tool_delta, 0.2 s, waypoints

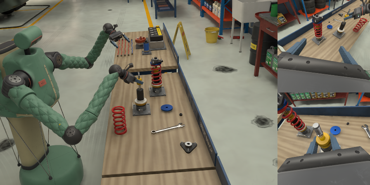R -50 851 1839, 75 57 33, 40 -1 -91, 37. L -181 714 2303, 59 50 -63, -78 16 -60, 110. Base. Camera 1825, -3 45 89, 100 7 0

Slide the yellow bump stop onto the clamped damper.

R475499517500500500494 L500500500 B500500500
